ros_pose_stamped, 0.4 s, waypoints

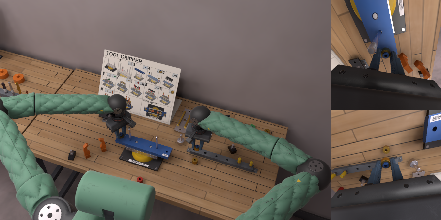R 702 -66 122, 0 0 -100, -2 100 0, 24. L 653 300 99, 0 0 -100, -88 48 0, 24. Base. Camera -379 -325 1566, 63 24 -74, 36 -93 0
right_pose: {position: {x: 0.7016, y: -0.0656, z: 0.1223}, orientation: {x: -0.008, y: 1.000, z: 0.002, w: 0.001}}
right_gripper: {position: 0.0241}
left_pose: {position: {x: 0.6535, y: 0.2997, z: 0.0989}, orientation: {x: -0.512, y: 0.859, z: -0.001, w: 0.001}}
left_gripper: {position: 0.0241}
base: {forward: 0.0000, left: 0.0000, turn_left: 0.000}

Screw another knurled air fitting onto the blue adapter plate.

right_pose: {position: {x: 0.6729, y: 0.0114, z: 0.1428}, orientation: {x: -0.157, y: 0.988, z: 0.001, w: 0.000}}
right_gripper: {position: 0.0000}
left_pose: {position: {x: 0.6539, y: 0.2995, z: 0.0979}, orientation: {x: -0.110, y: 0.994, z: -0.002, w: -0.001}}
left_gripper: {position: 0.0014}
base: {forward: 0.0000, left: 0.0001, turn_left: 0.000}
